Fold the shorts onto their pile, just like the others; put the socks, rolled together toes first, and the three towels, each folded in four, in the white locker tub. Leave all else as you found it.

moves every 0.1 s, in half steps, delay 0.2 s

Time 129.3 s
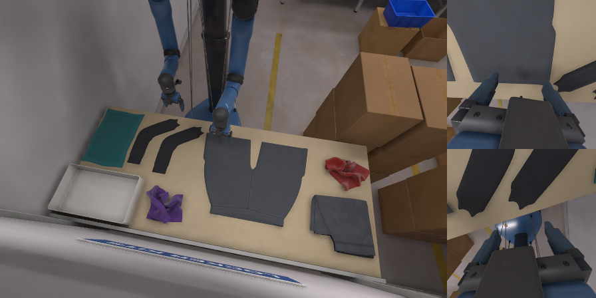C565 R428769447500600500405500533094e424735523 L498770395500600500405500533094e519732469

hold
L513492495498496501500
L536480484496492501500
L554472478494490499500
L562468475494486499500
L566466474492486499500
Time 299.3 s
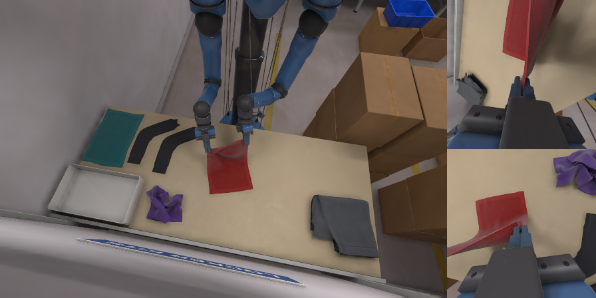C565 R482751366508585448401502487004e487735467 L532751377509590457481544588007e579733449

R494522525504500502500 L495522526507500502500
R496522524504500502500 L494520525506500501500
R494520522 L494518522506500501500
R497510512 L498512514
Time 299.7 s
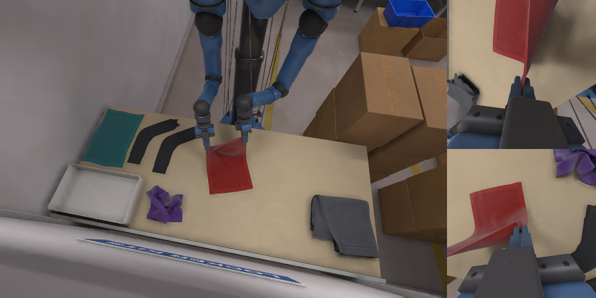C565 R480756372507587451401501488004e488735473 L530756383509592462481539590007e581734452

hold
R500500500
R500500500
hold
hold
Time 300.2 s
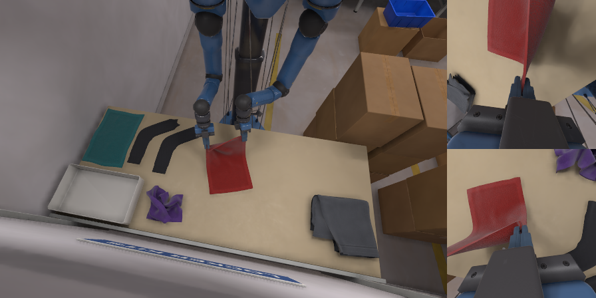C565 R480758374507587451401501488004e489735476 L530758385508593463481537591007e582734453

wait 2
R502498499
L502500499
R500500500
L500500500
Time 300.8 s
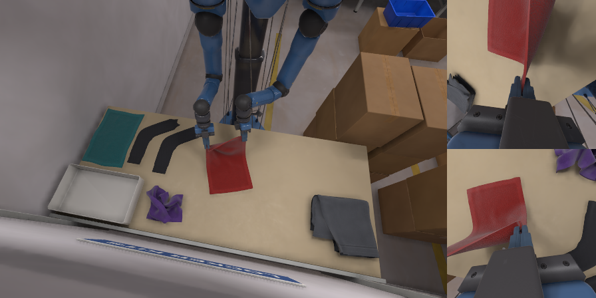C565 R480758374507587451401501488004e489735476 L530758385508593463481537591007e582734453

hold
hold
R501500489503500500500 L501500489503502500500
R504502476503502500500 L504500476506502501500
R505504471 L505502471507502502500
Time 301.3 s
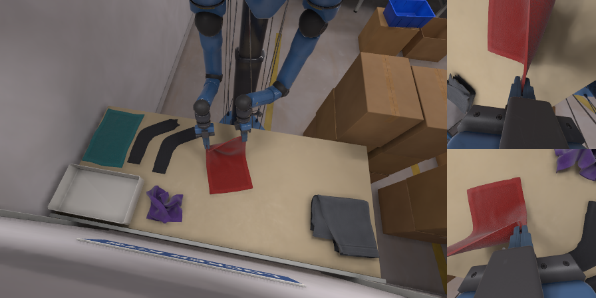C565 R480758374507587451401501488004e489735476 L530758385508593463481537591007e582734453

R504504469501502502500 L504506469507504502500
R507504469503504500500 L505506468507504502500
R507506469502504499500 L505506468507504502500
R505508468500504500500 L505508468508504501500
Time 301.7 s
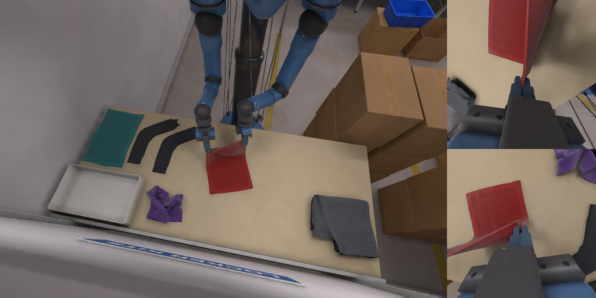C565 R481759368505588453401500489004e488735470 L531759379506594468482533593007e580733450

R507508467501504502500 L507508467508504501500
R507510464503504500500 L506510465508504501500
R506512465503504500500 L506512462508502501500
R506516465503502500500 L507514464508502501500
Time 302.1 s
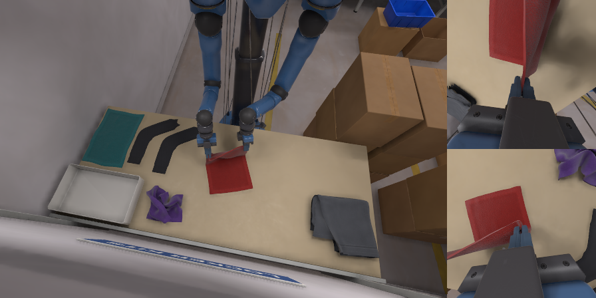C565 R482760361504589454400501493004e487735463 L532760372505596473485527595007e578732444

R507518464504500502500 L506516465510502503500
R507520464504500502500 L507520464510500503500
R507522467503500500500 L507524464510500503500
R507526467503500500500 L507524464508500501500
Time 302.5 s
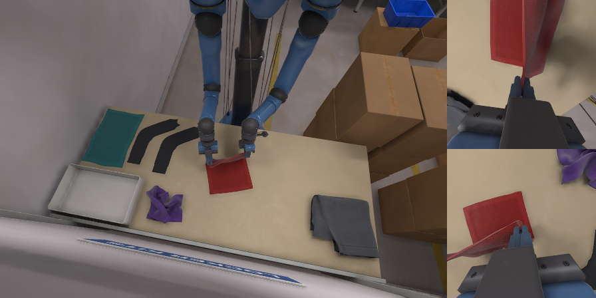C565 R484764353503590456400500494004e486735454 L533764363503598480486520597007e576729437

R507526467504500502500 L509526465510500500500
R508528468504500502500 L507528467511500501500
R507528469503500500500 L505528468510500503500
R505528471503500500500 L505528468507500502500
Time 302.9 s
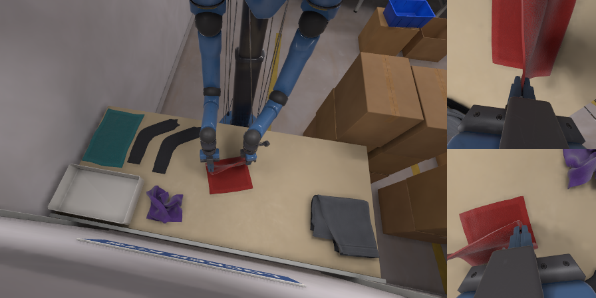C565 R485770345502591459400500494004e486733447 L535770355502599488486512598007e574726429

R506528472503500500500 L505528471506500501500
R507528474503500500500 L506528472506500501500
R505528474503500500500 L505528474506500501500
R504530476504500502500 L504528476506500501500
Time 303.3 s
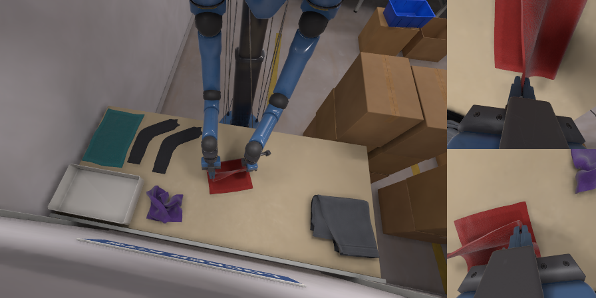C565 R487777338502592462400500494004e487732440 L536776348501600495486506599007e573722422

R506528478504500502500 L504530476506500501500
R504528479503500500500 L506530478504500502500
R502528483 L505528481504500502500
R503526485 L502526483
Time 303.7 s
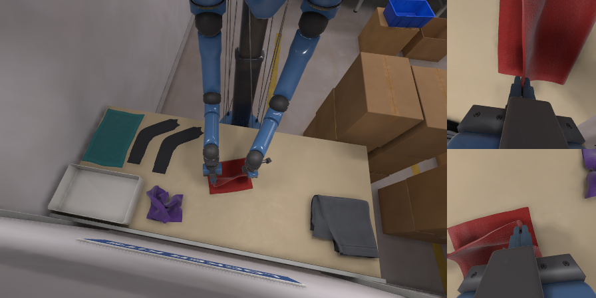C565 R488783332502593464400499494004e487730433 L537783342501600499486501599007e571717414

R503524488501500502500 L502524486503500500500
R501522489 L503524488503500500500
R503522490500500500500 L501522489503500500500
R502514496 L501512494
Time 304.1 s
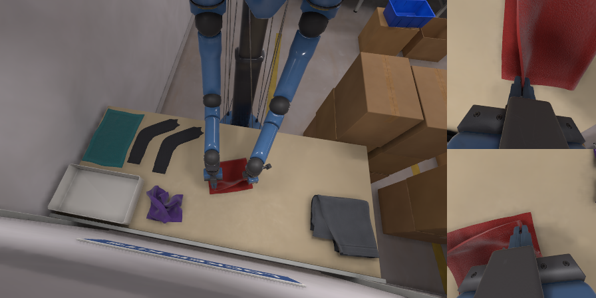C565 R489790329501594465400499494004e487728429 L538790338500600502486498599007e570712408

L500502497
hold
hold
hold
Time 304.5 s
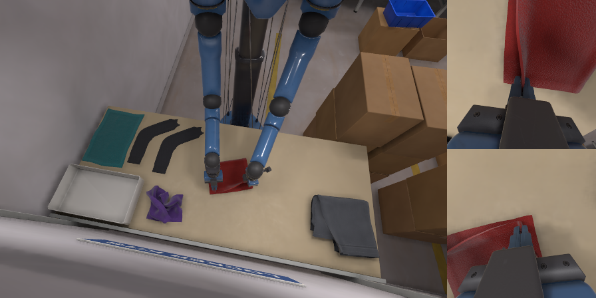C565 R489793327502594466400499494004e487727427 L538793336500600504486496599007e569708404

hold
R499500498500500500540 L500500500500500500538
R499498498500500500540 L500500497
R496498498500500500540 L501498492
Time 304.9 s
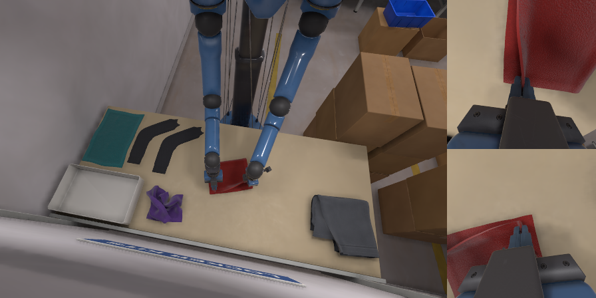C565 R489793328502594465400499494004e487727427 L538793337500600503486497599007e569708404

R492498499500500500540 L503496488
R489496499500500500532 L504496482
R488494497 L504496479
R489492496 L503490478
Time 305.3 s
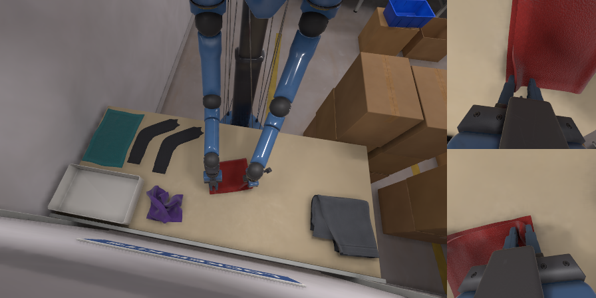C565 R488793327502594466400500494027e487727427 L539792335500600503486497599037e568706402

R490490497 L502488480
R492482499 L502480486
R494474499 L501472492
R498464501 L502466496
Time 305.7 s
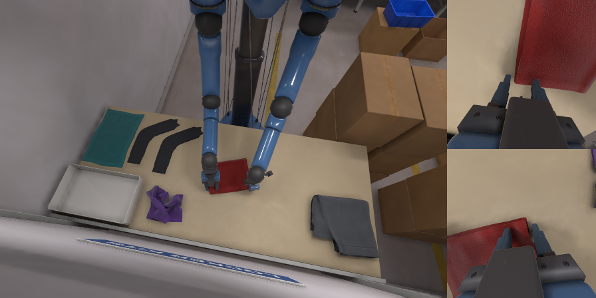C565 R485791326502594466400500494044e486727426 L539791330500600504486496599045e567697395

R498456501 L500458497498498501500
R498450501 L500452497493494501500
R500446500 L500448497487488500500
R500452500 L499452498484484502500
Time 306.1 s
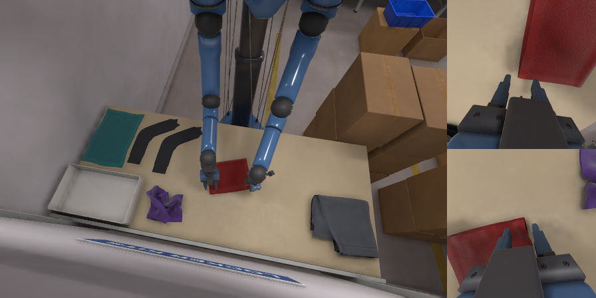C565 R484783326502594465400500494044e486727426 L539783329499600503485497599045e568702398

R498460501503502500500 L497458500485480504500
R497472505503506500500 L501466507492476506500
R492480509503506500500 L501474517496472508500
R485484517504506499500 L501480530497470510500
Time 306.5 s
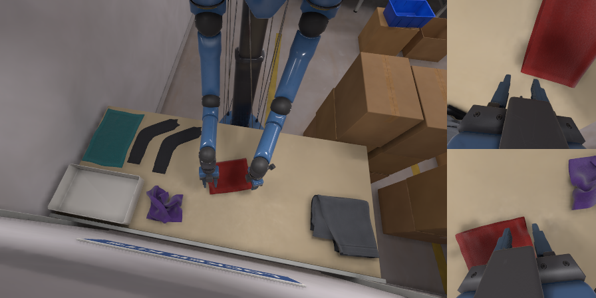C565 R484773326502594466400500495044e486726426 L539773328498600492474507596045e571711407

R480484523504508499500 L499480544499468511500
R475486533504508499500 L501482560499468511500
R468486540504508499500 L505484572497468510500
R461486548504508499500 L506488582497470510500
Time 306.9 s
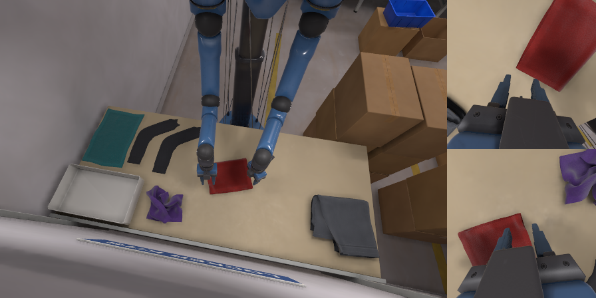C565 R481769330500595469400500500044e485727427 L539767334493599488452507587045e574718415

R456488554506508501500 L503492589497470510500
R450492562506506501500 L505494590499472508500
R443492567504506499500 L506496592499474508500
R440494572504508499500 L505498588499478508500
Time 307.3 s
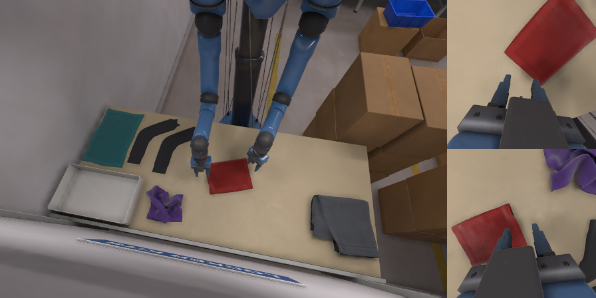C565 R473766340499596472400500506044e483730433 L541764352489598484432504573045e580728431

R437494575504508499500 L505498578499482506500
R434496577506508501500 L503498546500490503500
R435498579504506502500 L501500514501496502500
R435500576503506500500
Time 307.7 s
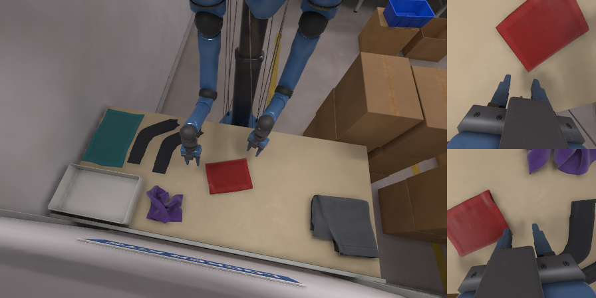C565 R460764356498597475401501512044e481733444 L542764371486597480420501560045e586734449

R435500573504506499500
R438500574506506501500
R445500566 L500500500
R468500540503502500500
